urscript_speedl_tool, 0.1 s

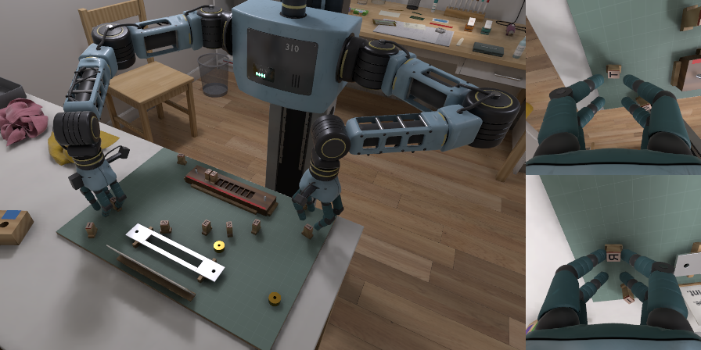R -355 620 575, 0 100 0, 80 0 -59, 16, tips 19 -16 131, 19 17 131, -19 17 131, -19 -15 131. L 142 595 533, 0 100 0, -77 0 64, 24, tips 19 20 131, 19 -20 131, -19 -20 131, -19 20 131. Base. Camera 659, 2 66 75, 100 -4 0

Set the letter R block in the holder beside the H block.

speedl(in_tool([0.000, 0.000, 0.000, 0.00, 0.00, 0.00]), a=5) # right
rq_move(254) # right
set_thumb([0.000, 0.025, -0.010]) # right
set_index([0.000, -0.040, -0.015]) # right
set_middle([0.000, -0.038, -0.011]) # right
set_ring([0.000, 0.039, -0.016]) # right
speedl(in_tool([0.000, 0.000, 0.000, 0.00, 0.00, 0.00]), a=5) # left
rq_move(200) # left
set_thumb([0.000, 0.000, 0.000]) # left
set_index([0.000, 0.000, 0.000]) # left
set_middle([0.000, 0.000, 0.000]) # left
set_ring([0.000, 0.000, 0.000]) # left
set_base([0.000, 0.000, 0.00])
